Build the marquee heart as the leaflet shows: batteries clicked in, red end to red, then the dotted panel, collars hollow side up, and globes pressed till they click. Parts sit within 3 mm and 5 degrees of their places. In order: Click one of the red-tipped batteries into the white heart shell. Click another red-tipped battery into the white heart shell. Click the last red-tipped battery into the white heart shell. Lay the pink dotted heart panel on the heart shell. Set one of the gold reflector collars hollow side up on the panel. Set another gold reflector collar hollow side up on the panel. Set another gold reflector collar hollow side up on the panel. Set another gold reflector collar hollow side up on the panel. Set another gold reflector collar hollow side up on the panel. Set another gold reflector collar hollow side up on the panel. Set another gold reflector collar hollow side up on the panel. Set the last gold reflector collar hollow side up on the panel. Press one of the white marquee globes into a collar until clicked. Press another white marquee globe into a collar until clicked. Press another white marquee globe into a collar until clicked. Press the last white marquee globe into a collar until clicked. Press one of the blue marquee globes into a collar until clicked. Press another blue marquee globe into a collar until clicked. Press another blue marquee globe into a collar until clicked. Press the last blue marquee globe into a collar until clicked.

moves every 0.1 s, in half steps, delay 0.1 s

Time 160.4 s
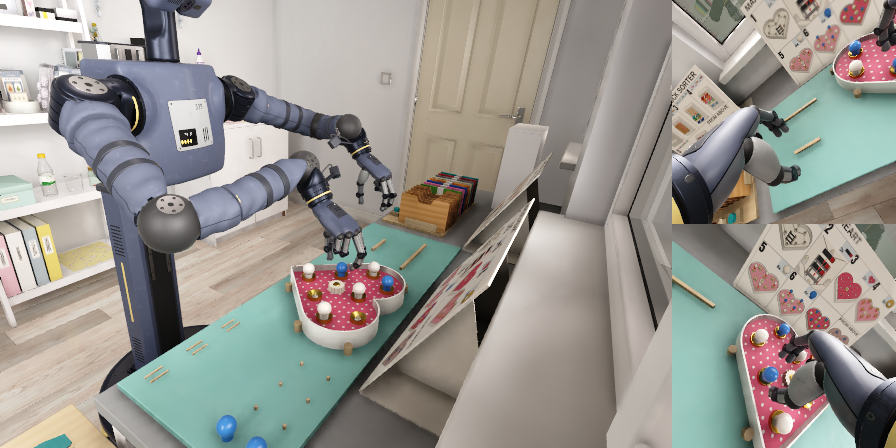C523 R506597433500600500584500446048t515515624i524578626m506579625r490541561l478540557e434560386 L528586500500600500416500554056t515489624i524418626m506418625r490460566l478461559e484548590

R474492410r500501504l500500502e444486438
R471500400l501500502e434484434
R473500400r500500502e430482440
R471500402r500499501l501500501e428482447
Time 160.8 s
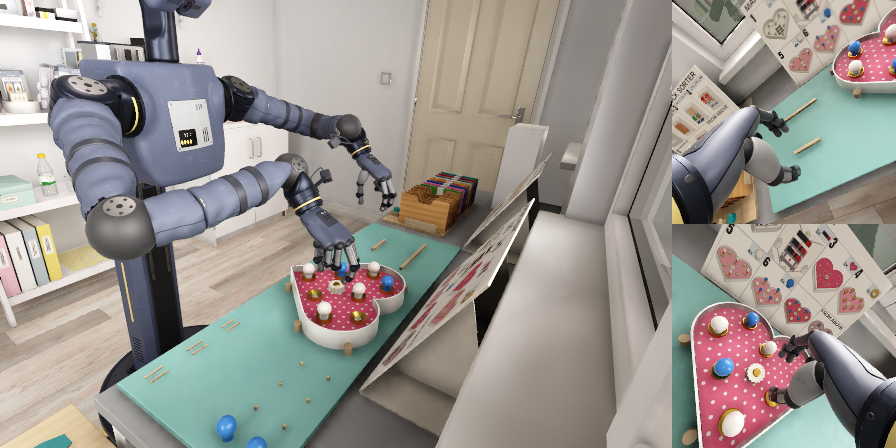C523 R501596414500600500584500446048t515515624i524578626m506579625r490542565l478540559e420557372 L528586499500600500416500554056t515489624i524418626m506418625r490460566l478461559e484548590

R471500402e429482453
R471500402l500499501e429482459
R473500402r500499501e429478463
R473500400
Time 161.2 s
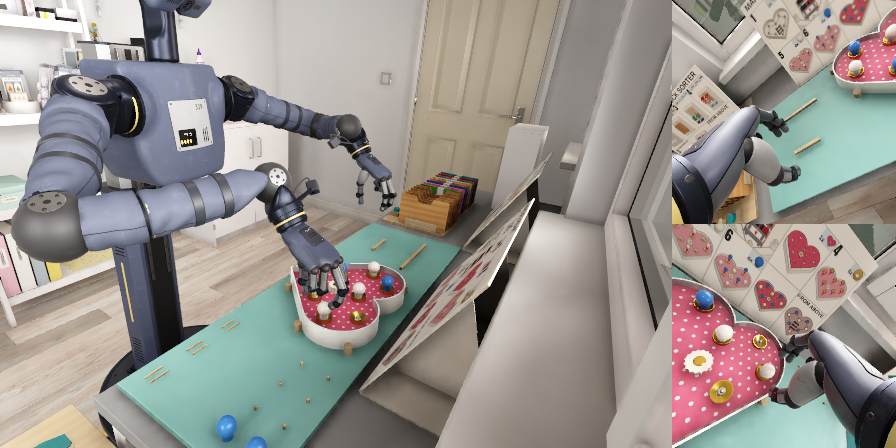C523 R495597392500600500584500446048t515515624i524578626m506579625r490541566l478539560e405552362 L528586500500600500416500554056t515489624i524418626m506418625r490460566l478461559e484548590

R471498400
R471500402
R473500402
R473500402
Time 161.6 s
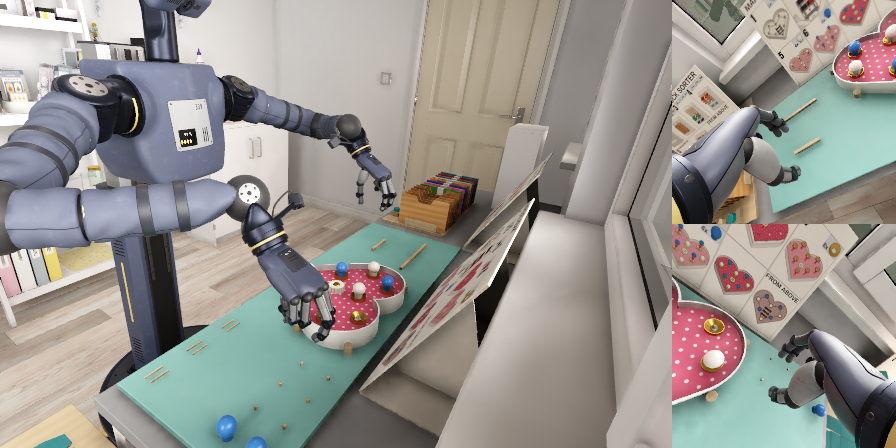C523 R489596370500600500584500446048t515515624i524578626m506579625r490540566l478539560e391548357 L528586500500600500416500554056t515489624i524418626m506418625r490460566l478461559e484548590

R471500402
R471500402e459476491
R471500402e465476492
R473504402e472484496
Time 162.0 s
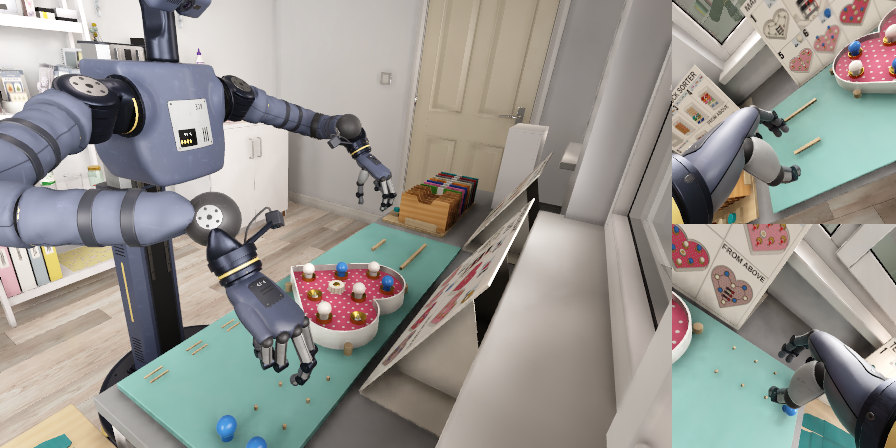C523 R482597345500600500584500446048t515515624i524578626m506579625r490540566l478539560e382543355 L528586500500600500416500554056t515489624i524418626m506418625r490460566l478461559e484548590

R476510407e480490497
R482522435
R490530469
R497522490
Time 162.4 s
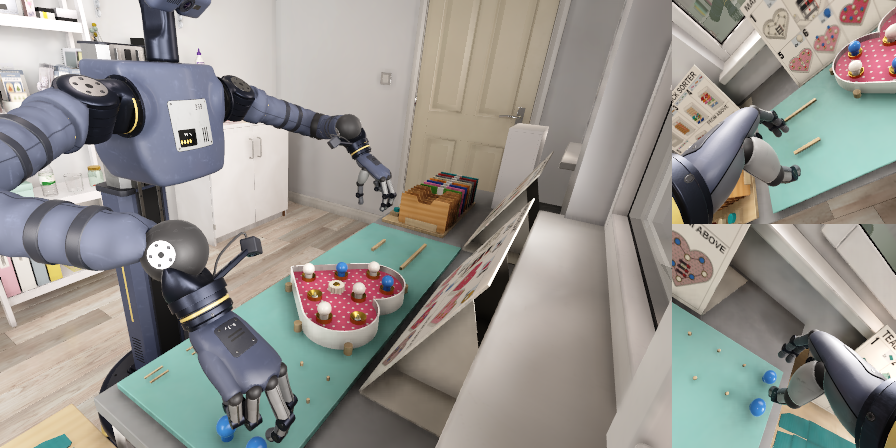C523 R479602333500600500584500446048t515515624i524578626m506579625r490540566l478539560e379542355 L528586499500600500416500554056t515489624i524418626m506418625r490460566l478461559e484548590

R500508498
hold
hold
hold
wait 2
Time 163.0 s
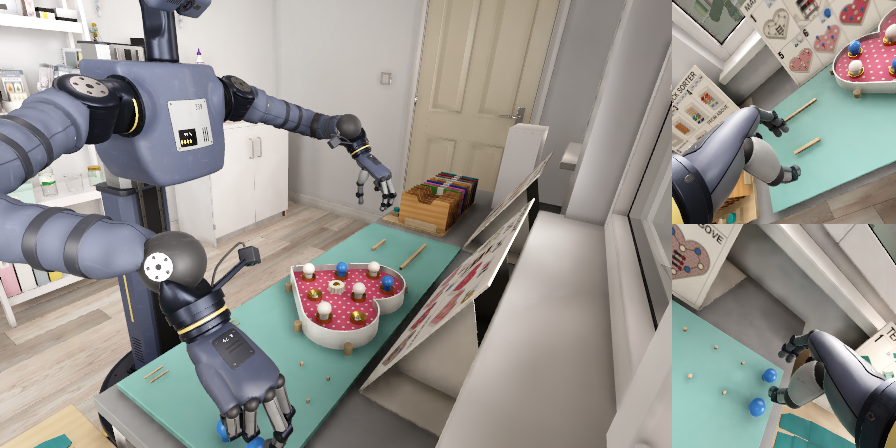C523 R479602333500600500584500446048t515515624i524578626m506579625r490540566l478539560e379543355 L528586500500600500416500554056t515489624i524418626m506418625r490460566l478461559e484548590

R502514500t500505500i500494500m500495500
R502530498
R502534498t500505500i500494500m500495500
R502528498t500504500i500494500m500495500
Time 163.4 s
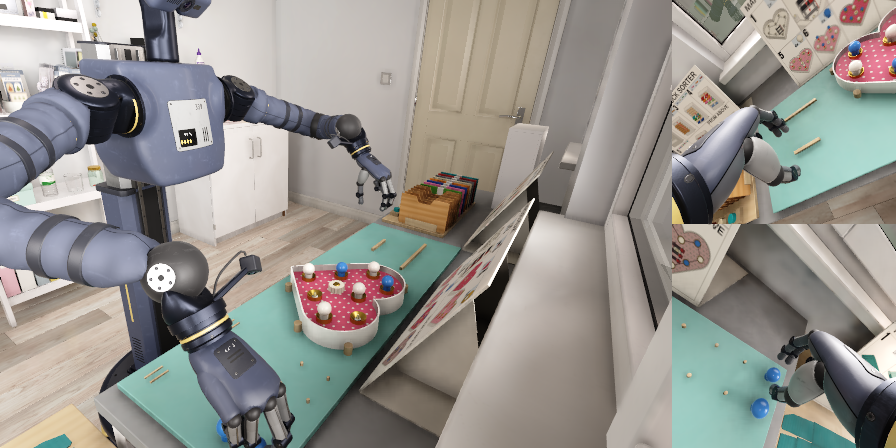C523 R480608333500600500584500446037t515520625i524572626m506573625r490540566l478539560e380545356 L528586499500600500416500554056t515489624i524418626m506418625r490460566l478461559e484548590

R500520500t500504500i500494500m500495500
R500512500t500504500i500493500m500495500
Rt500505500i500493500m500495500
R500502500t500505500i500493500m500495500
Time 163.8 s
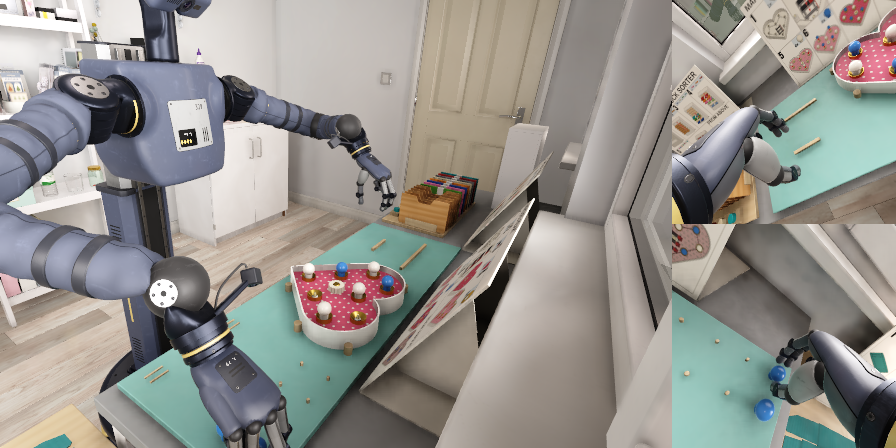C523 R480610333500600500584500446025t515525625i524564626m506567625r490540566l478539560e381546356 L528586500500600500416500554056t515489624i524418626m506418625r490460566l478461559e484548590

Rt500505500i500493500m500495500
Rt500505500i500493500m500495500
Rt499500500i499498499m500495500
Rm500495500
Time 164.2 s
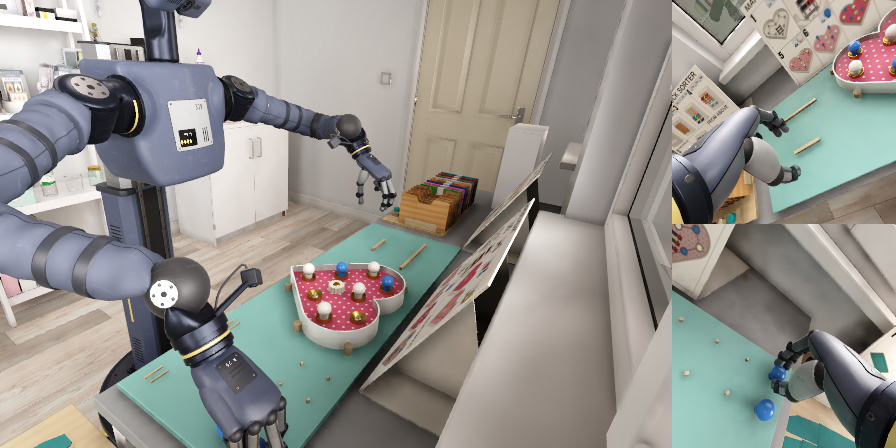C523 R480610333500600500584500446019t515526625i524560626m506561626r490540566l478539560e381546356 L528586500500600500416500554056t515489624i524418626m506418625r490460566l478461559e484548590

Rm500494500
R500498500t501508498i499494499m500499499r500500499
R500492500t501513497i499492499m500498498r500500497l501500497
R498482502502500500500t501514497
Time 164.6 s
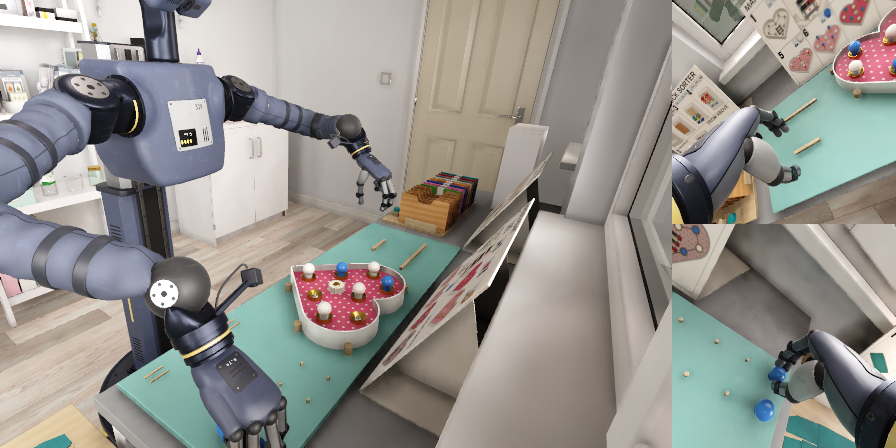C523 R480610333500600500584500446018t515527625i524559626m506561626r490540565l479539559e381546356 L528586500500600500416500554056t515489624i524418626m506418625r490460566l478461559e484548590

R500464504t501512497m500496498r500500497
R505452510i499492497r500500497l501501497
R518448535
R534454562r500500497
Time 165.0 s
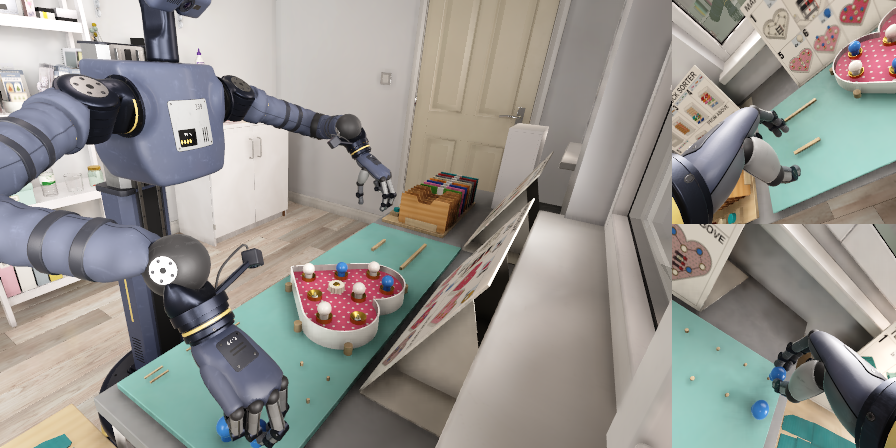C523 R482599338500600501584500446017t514528624i525559626m507561625r490540561l479540555e380543355 L528586499500600500416500554056t515489624i524418626m506418625r490460566l478461559e484548589

R543474579r500500497l500500498
R548492587t502513497m499495498l500500498
R550500589t503514497i498492498m499494498r500501497l500500498e555516510
R548500589l500501498e559512512
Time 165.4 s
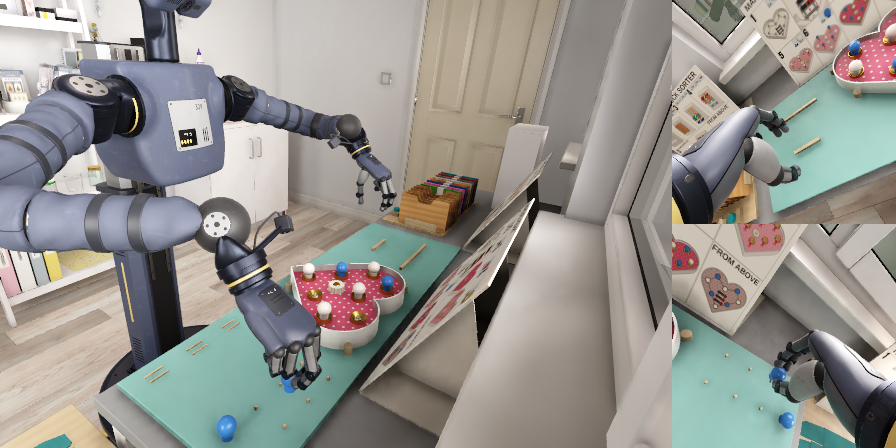C523 R492597355500600501584500446016t514528624i525559626m506561625r490540558l479540553e390546357 L528586500500600500416500554056t515489624i524418626m506418625r490460566l478461559e484548589

R548500589
R548500591t502511497i498492497m500496498r500501499
R548500591l500501499
R548500589r499501499
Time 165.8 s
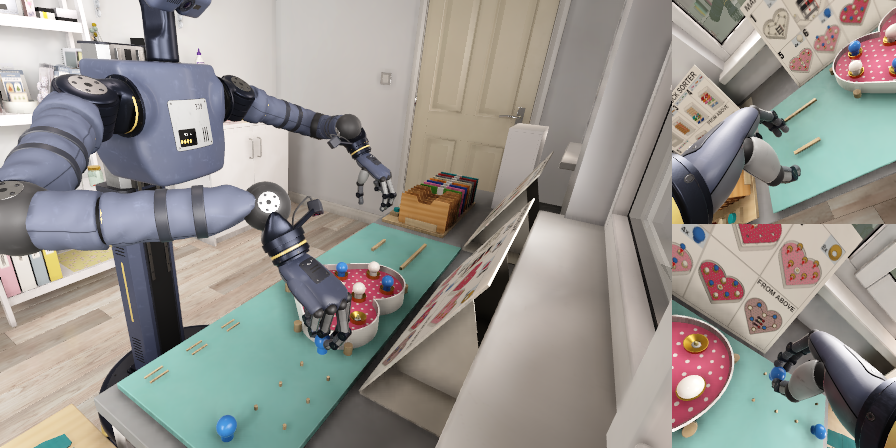C523 R503597377500600501584500446016t515528625i524559626m506560625r490542557l478541551e404550362 L528586500500600500416500554056t515489624i524418626m506418625r490460566l478461559e484548589

R548500589r499501499e572512533
R546500587e570508535
R541500575
R532502560
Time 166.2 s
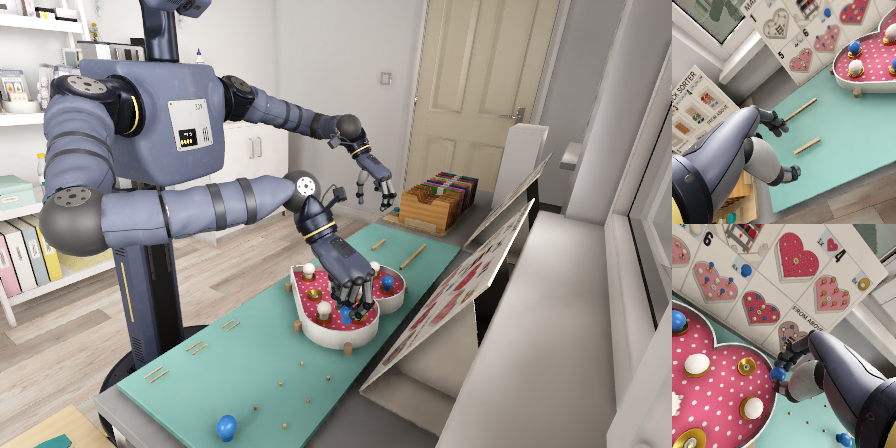C523 R513597395500600501584500446016t515528625i524559626m506560625r490542556l478542551e418553369 L528586500500600500416500554056t515489624i524418626m506418625r490460566l478461559e484548589

R521506541
R512510523
R507506512
R502502504
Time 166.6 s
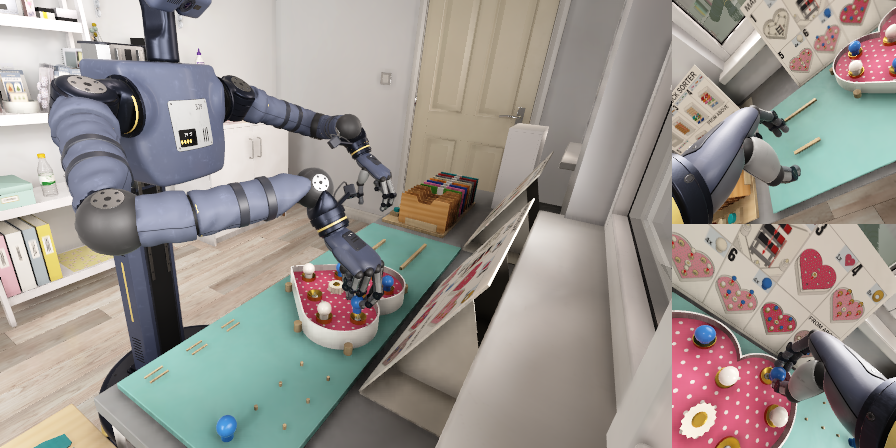C523 R515598400500600501584500446016t515528625i524559626m506560625r490542556l478542551e423555373 L528586500500600500416500554056t515489624i524418626m506418625r490460566l478461559e484548589

hold
hold
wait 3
R502508498502500502500t502516496i498491497m500495498r500501500
R504514496504500504500t502520494i498489496m500493497
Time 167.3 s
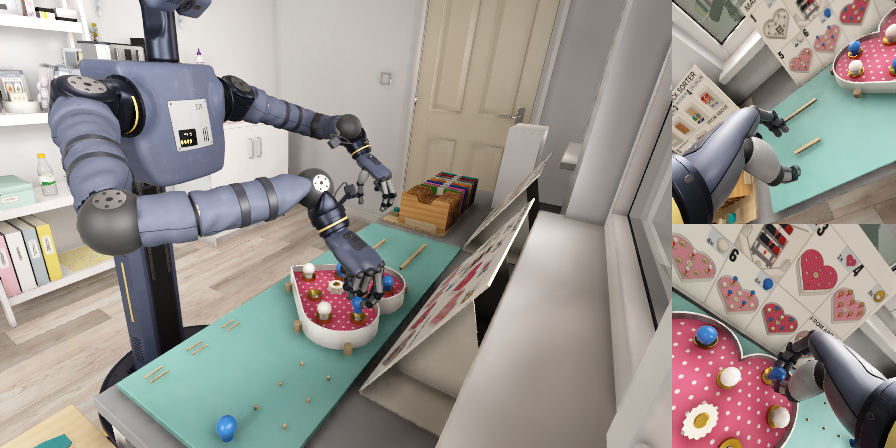C523 R515599400500600501584500446016t515528625i524559626m506560625r490542556l478542551e423555373 L528586500500600500416500554056t515489624i524418626m506418625r490460566l478461559e484548590

R502518496
R500518498t502521494i497488496m500492497
R500520500
R500520500
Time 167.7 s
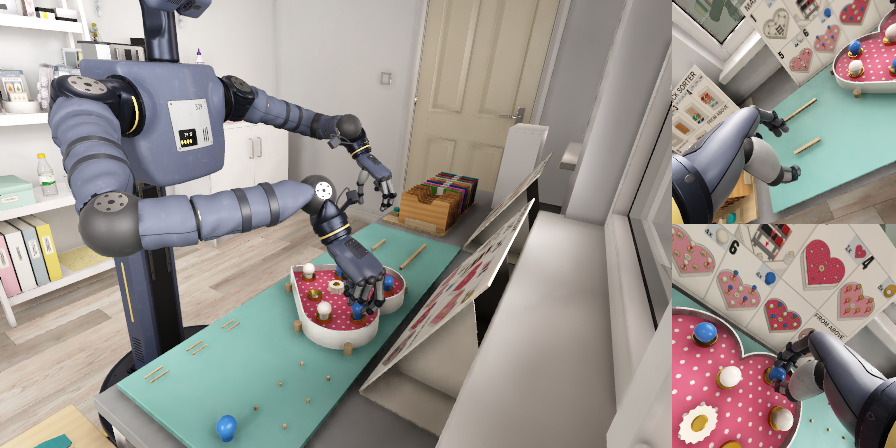C523 R516602399499600502584502446015t514529625i525558626m506560625r490543556l478542551e423556374 L528586500500600500416500554056t515489624i524418626m506418625r490460566l478461559e484548590

R498526500t504523493i497487496m500491496
R498532498t504526491i497486495m499490495
R498532498t505528490i497485494m499489495
R498530498t504528490
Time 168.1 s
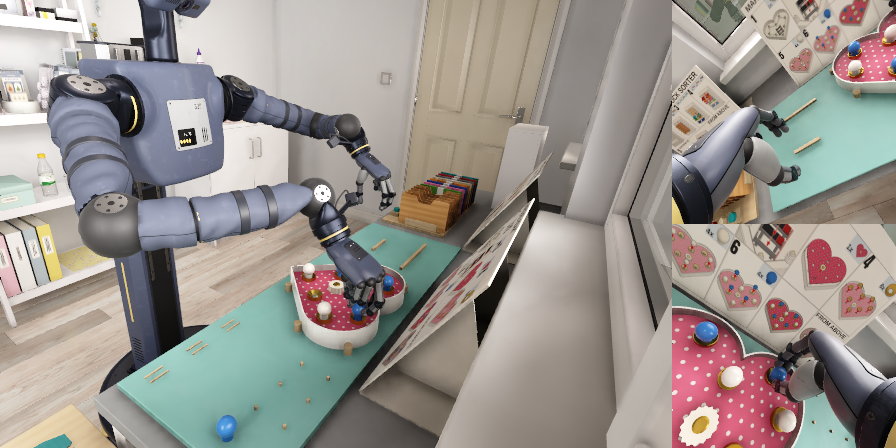C523 R516603399500600502584501446015t514528625i524558626m506560625r490543556l478542551e423557374 L528586500500600500416500554056t515489624i524418626m506418625r490460566l478461559e484548589

R498522496
R498512496
hold
R500512498
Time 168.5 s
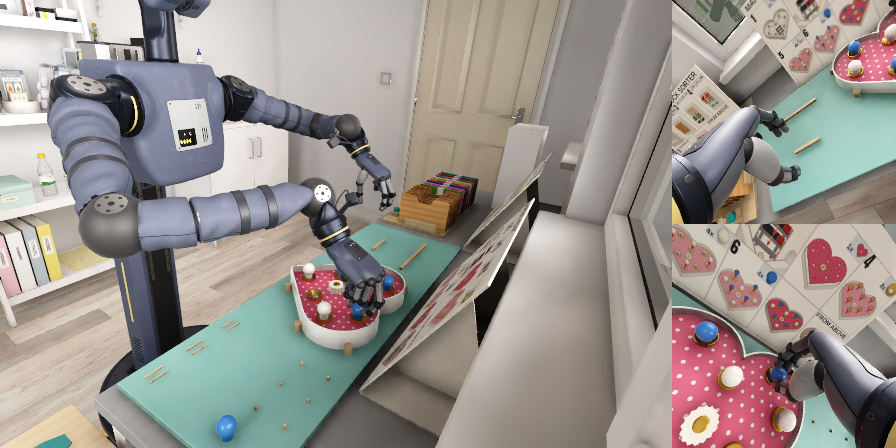C523 R516603399499600503584502446015t514528624i524558626m505559625r490543556l478542551e423557374 L528586500500600500416500554056t515489624i524418626m506418625r490460566l478461559e484548589

hold
hold
R498506498t503521493i497489496m500492496
R498500498t501507498i499496499m500497499
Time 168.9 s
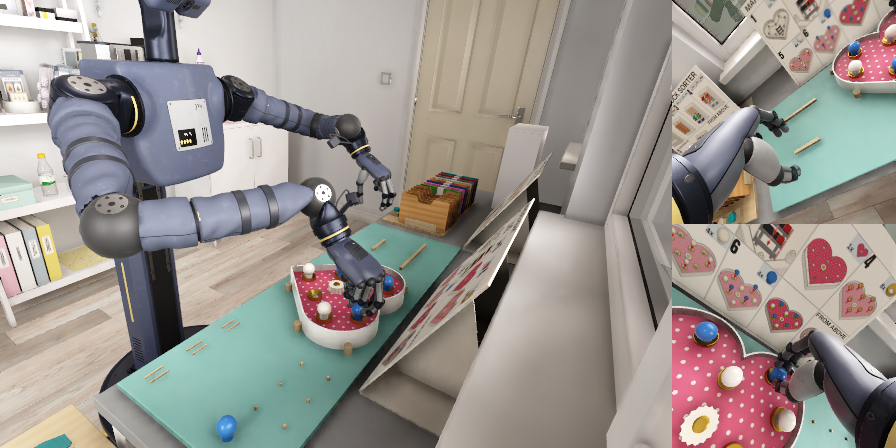C523 R516603399499600503584502446015t514529624i524558626m505560625r490543556l478542551e423557374 L528586500500600500416500554056t515489624i524418626m506418625r490460566l478461559e484548590

R500500498t500499500i500501500m500501500
Rt500498500i500502500m500502500
Rt500497500i500503500m500504500
R500498498t500496500i500504500m500504500
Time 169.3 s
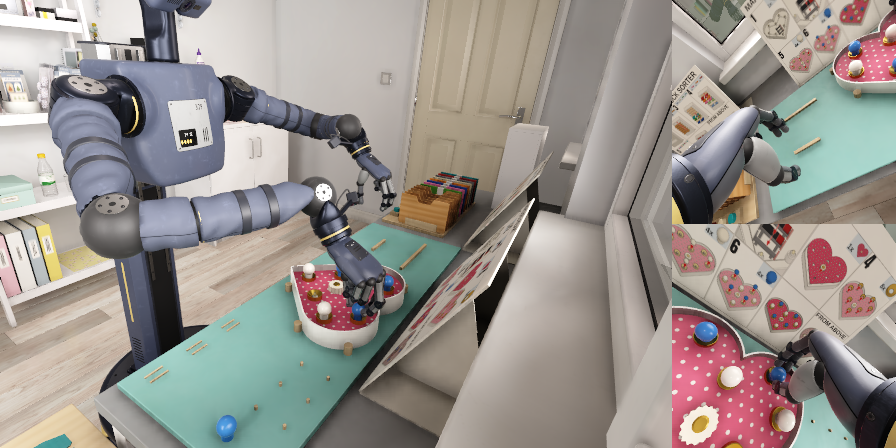C523 R516602399499600502584503446020t513526625i524560626m505562625r490543556l478542551e423556374 L528586500500600500416500554056t515489624i524418626m506418625r490460566l478461559e484548590

R500488498t501490500i501516499m500512500r500499502l500499504
R498478496t501489500i499519499m500515500r500498506l500499503e499484492
R485474485t501493500i499514499m501512500r500499504l501498506
R472474468l500499503
